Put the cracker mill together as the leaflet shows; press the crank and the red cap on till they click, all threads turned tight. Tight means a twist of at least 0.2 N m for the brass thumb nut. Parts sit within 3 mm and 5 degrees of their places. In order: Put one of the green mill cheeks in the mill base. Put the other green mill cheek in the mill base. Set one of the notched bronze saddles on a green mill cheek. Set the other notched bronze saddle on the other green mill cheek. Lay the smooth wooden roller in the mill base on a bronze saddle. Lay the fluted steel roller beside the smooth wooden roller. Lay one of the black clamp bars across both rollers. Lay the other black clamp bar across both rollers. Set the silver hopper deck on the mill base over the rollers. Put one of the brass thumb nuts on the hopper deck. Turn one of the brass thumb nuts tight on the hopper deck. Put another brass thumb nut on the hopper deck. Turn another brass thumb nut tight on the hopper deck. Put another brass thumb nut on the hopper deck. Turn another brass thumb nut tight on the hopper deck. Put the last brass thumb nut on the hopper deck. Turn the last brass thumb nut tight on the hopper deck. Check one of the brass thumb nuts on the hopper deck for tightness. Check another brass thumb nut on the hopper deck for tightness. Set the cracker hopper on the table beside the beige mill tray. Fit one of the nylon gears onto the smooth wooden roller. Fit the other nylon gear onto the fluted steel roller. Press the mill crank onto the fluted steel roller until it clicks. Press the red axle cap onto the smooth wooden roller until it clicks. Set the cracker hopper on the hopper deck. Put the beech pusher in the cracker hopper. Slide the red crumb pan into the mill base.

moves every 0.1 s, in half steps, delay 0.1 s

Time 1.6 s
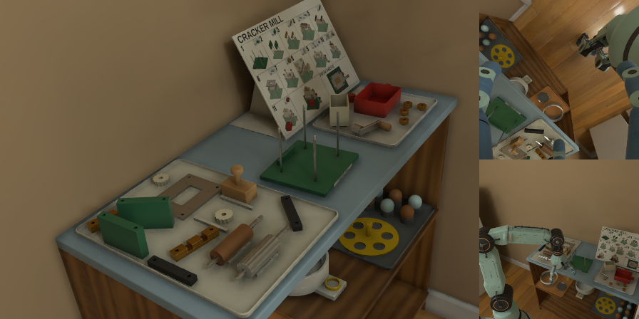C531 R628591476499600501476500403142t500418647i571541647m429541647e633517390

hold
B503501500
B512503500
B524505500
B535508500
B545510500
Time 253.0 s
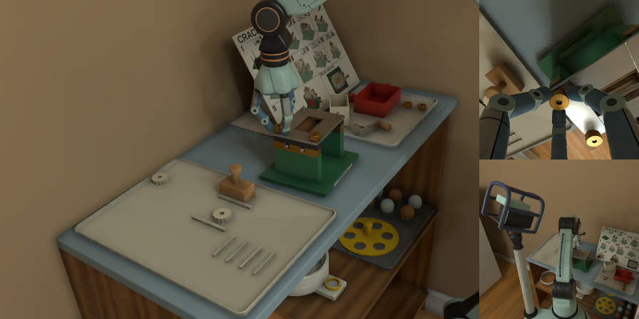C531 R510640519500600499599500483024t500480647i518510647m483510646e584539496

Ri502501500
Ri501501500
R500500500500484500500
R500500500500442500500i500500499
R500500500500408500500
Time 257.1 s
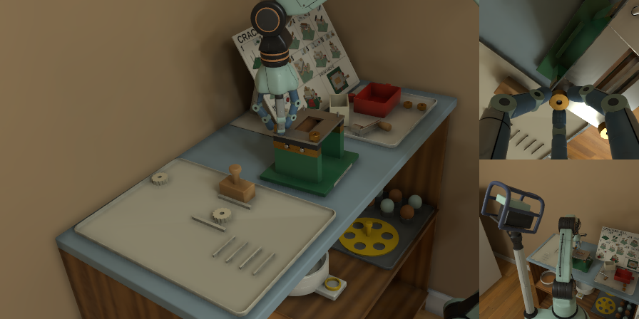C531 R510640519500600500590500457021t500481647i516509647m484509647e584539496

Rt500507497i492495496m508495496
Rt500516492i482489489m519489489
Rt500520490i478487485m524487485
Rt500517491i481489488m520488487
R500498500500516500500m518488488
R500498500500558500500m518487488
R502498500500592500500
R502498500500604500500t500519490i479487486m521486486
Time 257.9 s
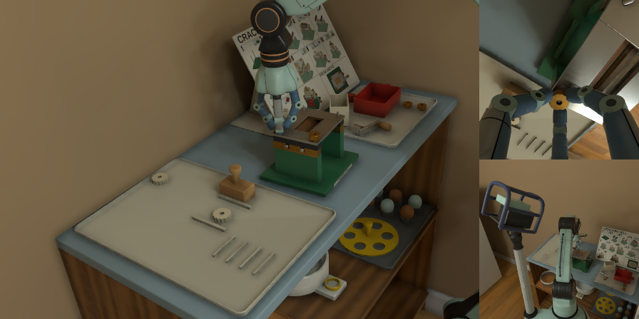C531 R510640519500600499580500440018t500483646i515509646m486509646e584539496

R500500500500602500500t500521489i477486484m523484484
R500498500500592498500t500523487i474484481m526483481
R502498500500582498500
R502498500502572500500i475484482
R502498500500566500500m525483481
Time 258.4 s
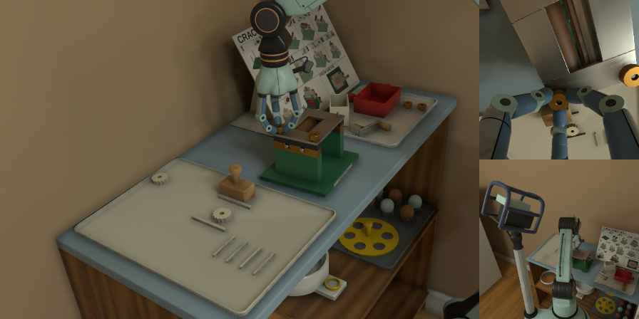C531 R510641519500600500495500400017t500483646i514509646m486509646e584539496

R502498500500564500500
R502498500500564500500
R502498500500564500500
R502498500500564500500
R502498500500562498500
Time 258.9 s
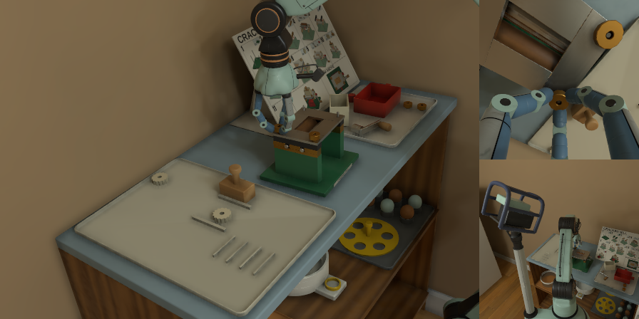C531 R510641519500600500438500421017t500483646i514509646m486509646e584539496

R502498500500564498500
R502498500500562500500
R502498500500564500500
R502498500500564500500
R502498500500562500500i476483482m525482481
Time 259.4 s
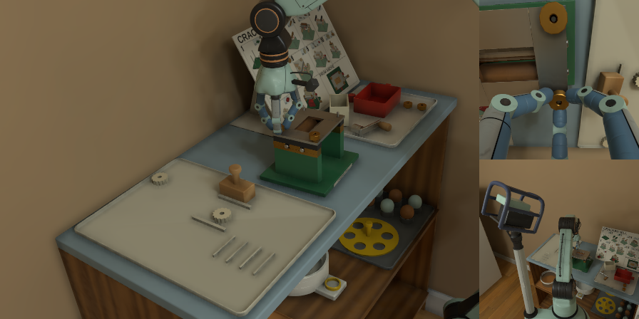C531 R510641519500600500404500471017t500483646i514509646m486509646e584540496

R502498498500564500500
R502498498500564500500
R502498498500562500500
R502498498500564500500
R502498498500562500500
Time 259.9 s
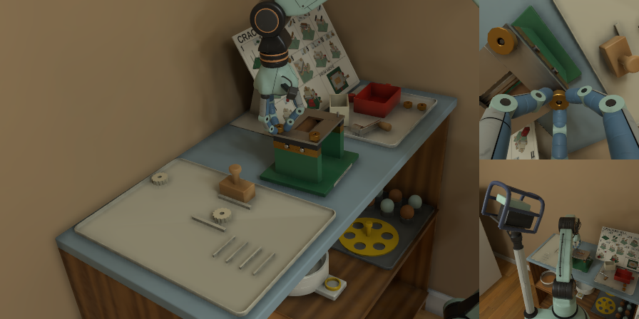C531 R510641519500600500403500525017t500483646i514509646m486509646e584540496

R502498498500562500500
R500498498500564500500m524481480
R500498498500564500500
R500498498500564500500
R500498498500564500500
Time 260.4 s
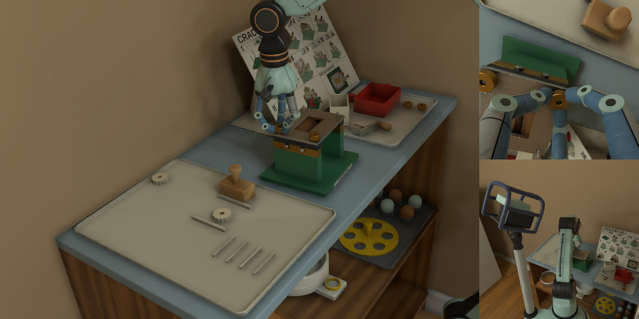C531 R510641519500600500440500580017t500483646i515508646m487509646e584540496

R500498498500564500500m523480481
R498498498500564502500
R496498497500564502500i471487481m522484484
R496498497500566500500
R496498499500564500500
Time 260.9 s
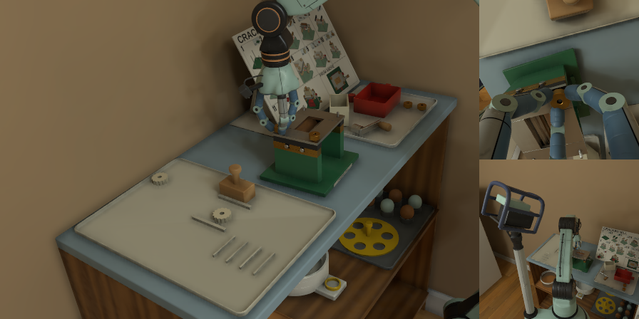C531 R511641519500600499497501600017t500484646i517506646m487506645e584539496

R496498499500556500500
R496498499500542500500
R496498501502528500500i469489480m521485484
R498500500500490500500
Ri467492480m519483485
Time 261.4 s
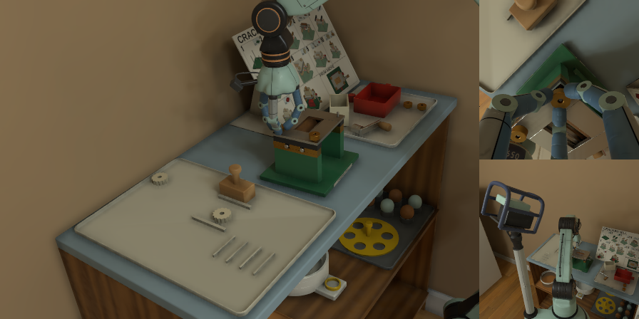C531 R511641518500600499534501594017t500483646i519504646m489507644e584539496

R498500502
hold
hold
R498500502500514500500
R498500502500524500500
R498500502500516500500t501522487i467491479m520484485
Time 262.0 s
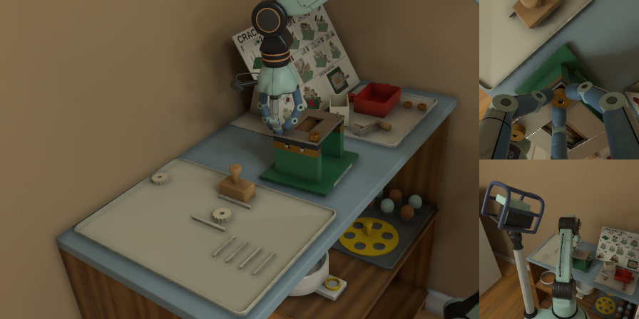C531 R511641518500600499532501595017t500484646i519506646m488507645e584539496

R498500502500506500500
Rt501522487i466492479
Rt501521488m519483485
R500500500500500500500
Rt501521488i465493479
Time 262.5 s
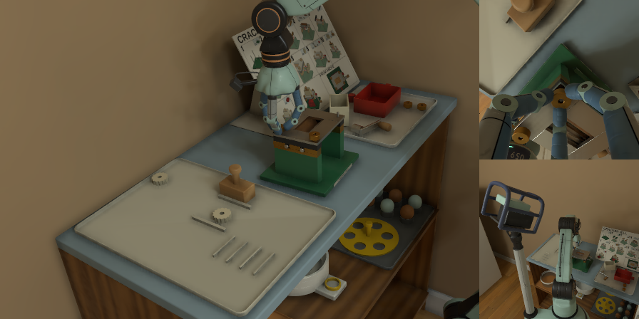C531 R511641518500600499536501593017t500484646i519506646m489507645e584539496

Rt501521488
Rt501521488
Rt501518490i468494482m517487488
Rt501508497i487496495m507493496
Rt500499500i501500500m499500500
Rt500497500i502501500m498501500
Rt500496500i502503500m496501500
Ri501502500
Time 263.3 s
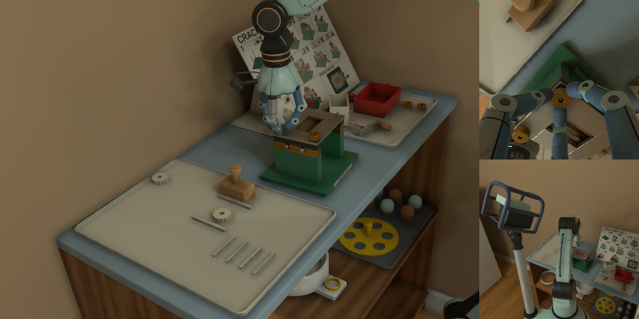C531 R511641518500600499536501593021t500482646i522506647m487509645e584539496

hold
Rt500498500i499501500m497501501
Ri498502500m497502501
Rt500498500i498503500m497502501
Rm497501501
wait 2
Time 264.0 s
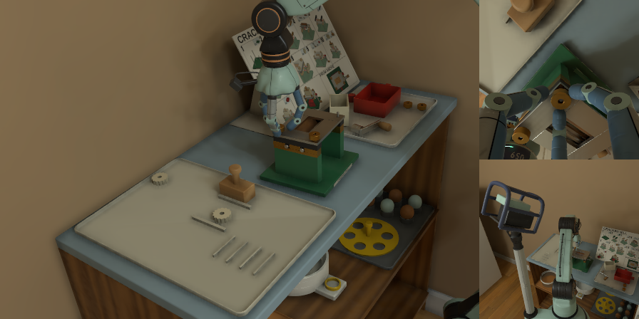C531 R511641518500600499537501593029t500477646i521511647m481511646e584539496

R500494502t500499500i500501500m499501500
R501486504
R509480510500494500500
R521476518500488500500
R541478531498478498500
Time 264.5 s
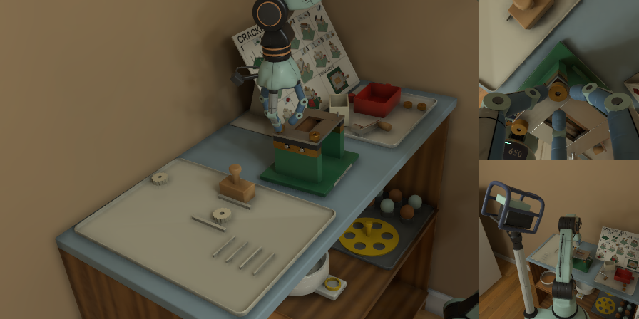C531 R513637520500600499532501595031t500476646i520512647m480512646e587537496

R559482546499466496500
R575490559497458495500
R588494567497450495500
R595498573497446493500
R593500572495448493500
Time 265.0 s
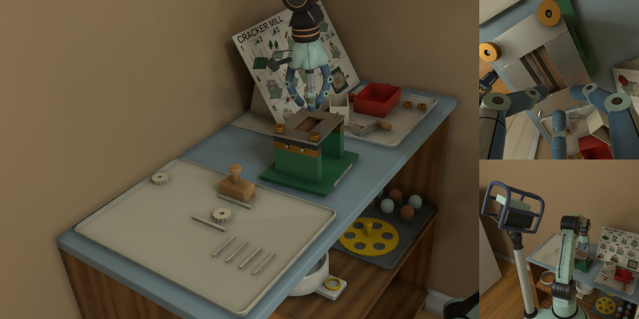C531 R534634537504600497492503600031t500476646i520512647m480512646e597531500

R595502575495446495500
R595504573495446495500
R594508570495448495500
R592512570495448495500
R593520572495448495500
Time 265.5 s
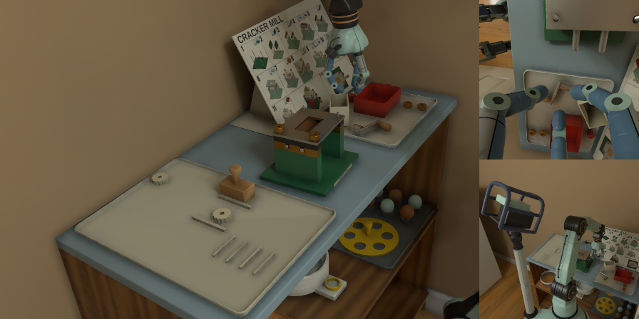C531 R561636556509599496444509582031t500476646i520512647m480512646e606529506

R590526570493450495500
R588532569493450495500
R588536569493450495500
R590542570492450497500
R586546567492452497500
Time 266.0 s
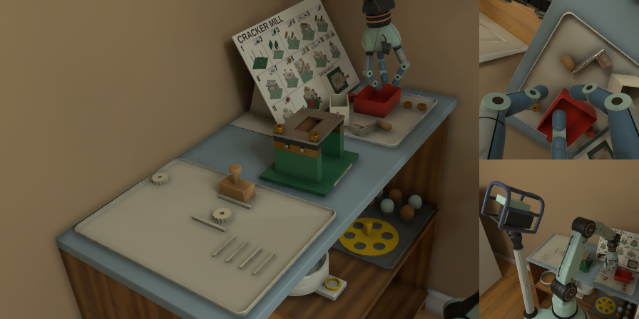C531 R584644574515599494415516550031t500476646i520512647m480512646e609531515

R582550565492452497500
R577550560492456497500
R565546549494464497500
R551538537496472497500
R531528523498482498500
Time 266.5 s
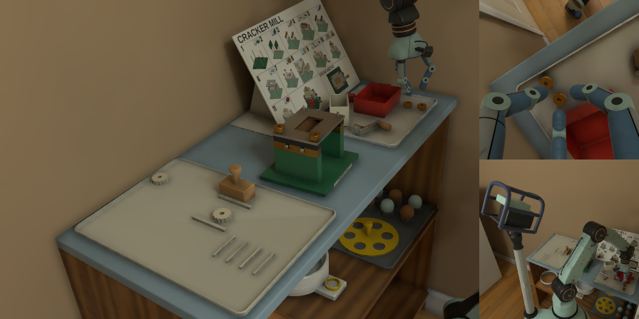C531 R606657590519598493403520510031t500476646i520512647m480512646e612539532

R516520511498492500500
hold
hold
R500500500
hold
R500502500i499500500
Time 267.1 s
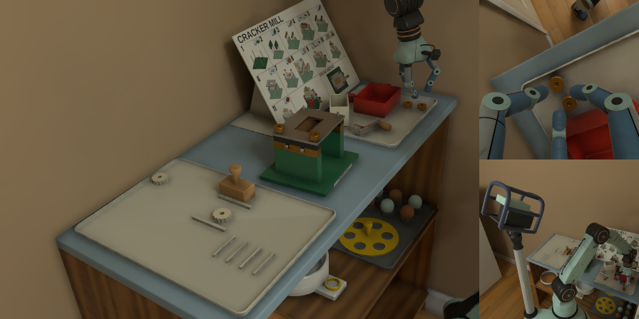C531 R608660591520598493402520507031t500476646i520512647m480512646e613541534

R502506500t500503499i495497498m505497498
R504512501t500502500i498499500m502499500
R506520499500502500500t500504499i495497498m505497498
R508526499t500499501i501501501m499501501
R508528499502502500500t500504499i495497498m505497498
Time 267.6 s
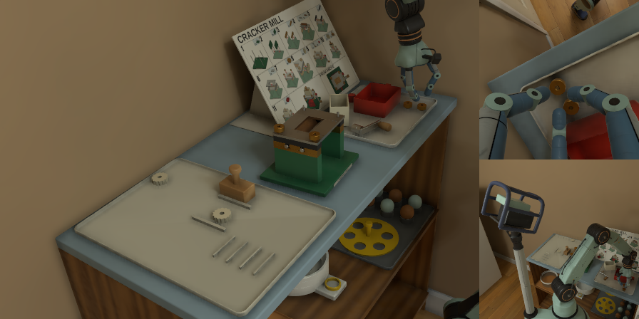C531 R609664591520598493402520507023t500479646i516510646m484510645e613543536

R508528499502502500500t500499501i502501501m498501501
R507526497m498501501
R505522497
R502514498
R502510500
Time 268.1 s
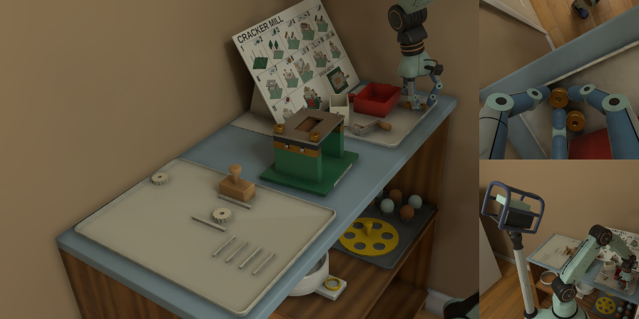C531 R611670591519598493402520509026t500479647i518510646m482511646e612545539

hold
hold
Rt500505500i496498500m503498500
hold
Rt500505500i496498500m503498500
R498504500500500500500t500501499i501500499m501499500
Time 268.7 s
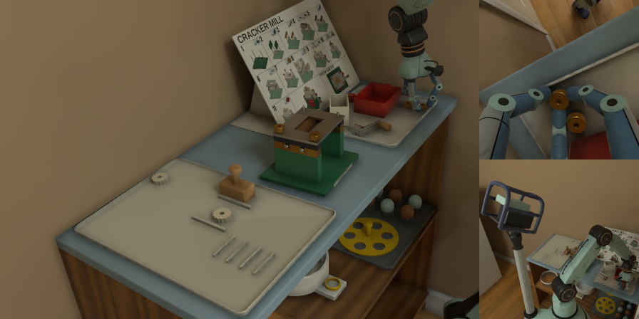C531 R611670591520598493402520509022t500480647i516510647m484509647e612545539

Rt500506497i494496496m506497497
Rt500511495i487492493m512494494
Rt500515493i483490491m516491491
Rt500514494m515492492
hold
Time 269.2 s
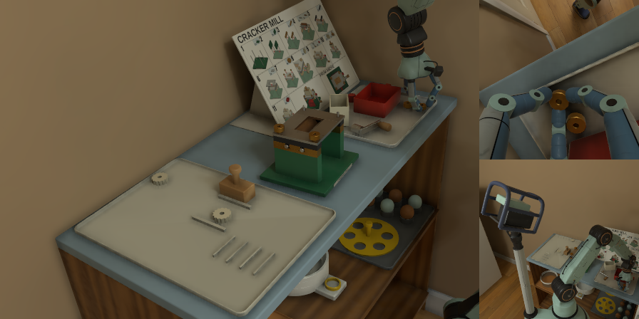C531 R611671591520598493402520509018t500482646i515509646m485507646e612545539

Rt500511495i486491493m513494493
Rt500513494i485490492m515493492
hold
hold
R500498500m515494492
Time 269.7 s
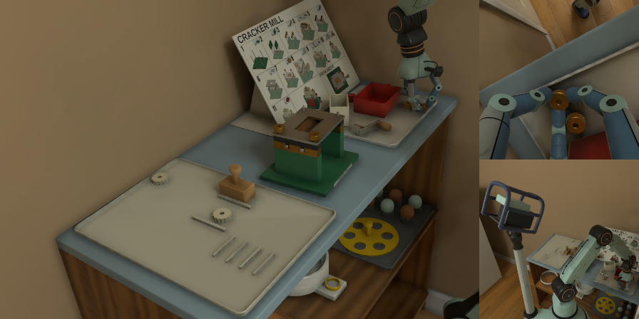C531 R611671591520598493402520509018t500482646i515509646m486507645e612545539

R500492500
R500480500t500510496i487491493m513495494
R500470500t500508497i489492494m510496495
R500464500
R500460500i488493494
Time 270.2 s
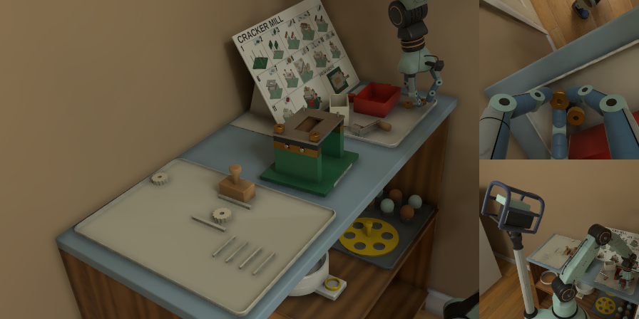C531 R611666591520598493402520509019t500482646i516509646m486508646e613543537

R500468500
R500480500
R500490500
hold
hold
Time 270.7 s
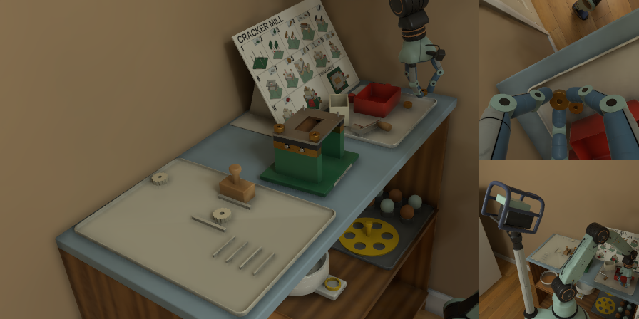C531 R611659591520598493402520509019t500482646i515509646m486509646e614540533

hold
R491496494498492502500
R482492485497482504500
R468486470497466506500
R456480458497452508500
R444474448496440510500t500509496i488492494m511495495
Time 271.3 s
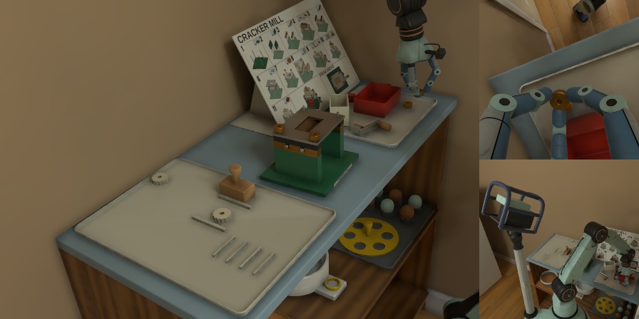C531 R607658587518598495402518494019t500482646i515509646m486509646e613538530

R437472443496432510500t500511495i486491492m513494493
R433470438496428510500t500512494i484490491m514493492
R432470436496426510500m515493492
R431470438497426508500
R433472440499428506500
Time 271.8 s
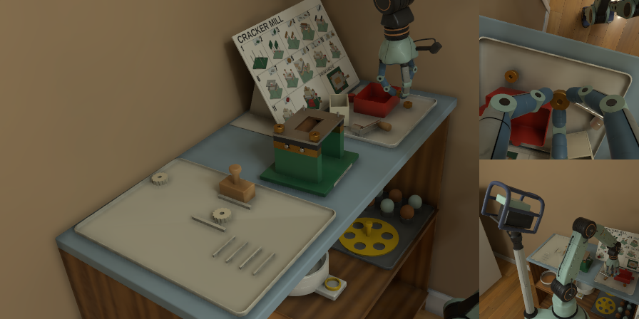C531 R587649570510599503429509430018t500483646i515509646m486508645e611528511

R433470438501426506500
R433470438501426506500
R433470438503428505500
R433472438504426503500
R431470438506426501500
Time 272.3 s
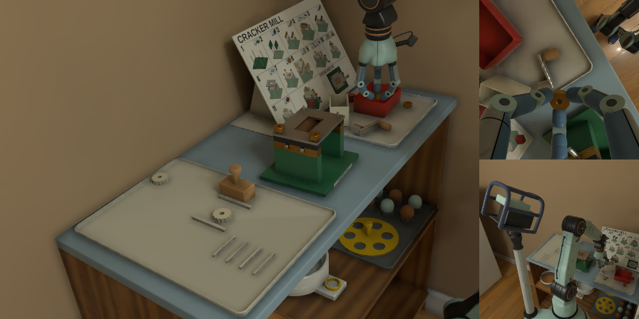C531 R569641553502599510491510401018t500483646i515509646m486508645e613523498

R431470438506426501500
R433472438506428501500i483489490
R437476443508432499500
R443480450508440499500
R458486461506454499500
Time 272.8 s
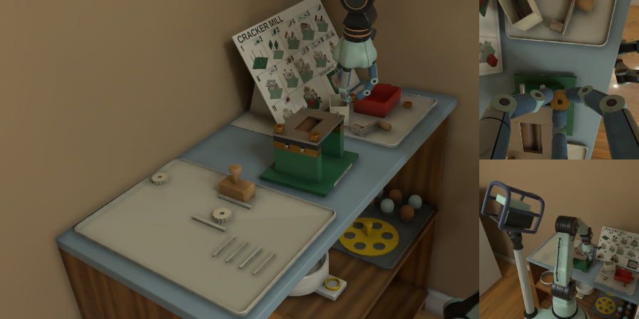C531 R550634537494598517556517419018t500483646i515509646m486508645e614522490

R472494473504470499500
R484498485502482500500t500509496i485491492m513495493
R493500495t500507497i488492493m511497495
hold
Rm511496495
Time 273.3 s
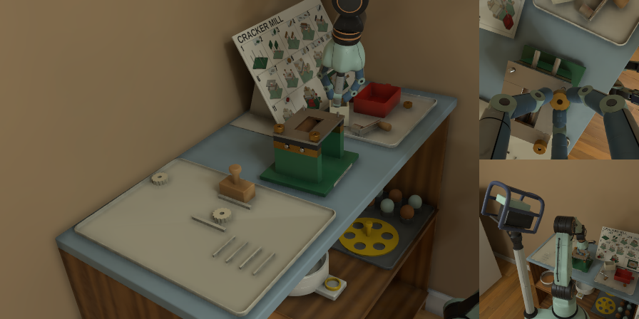C531 R545633532491598518571519433019t500483646i516509646m486509646e614522489

hold
hold
R500504500
R500508500
R500510500498500498500
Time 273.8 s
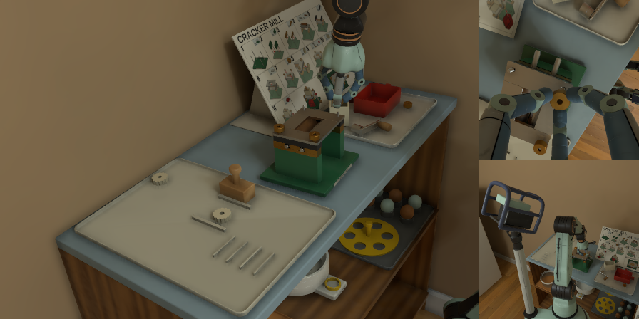C531 R545634532491598518571519432019t500482646i516509646m486509646e613522490

R500510500
R500510500
R500508500
R500508500500500498500
R500510500
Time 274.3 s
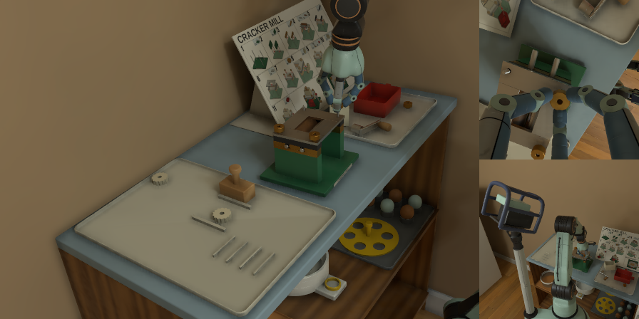C531 R545636532493598517571517432019t500482646i516509646m486509646e611523491

R500510500
R500510500t501507497i486493493m510495495
R500510500
R500510500
R500508500
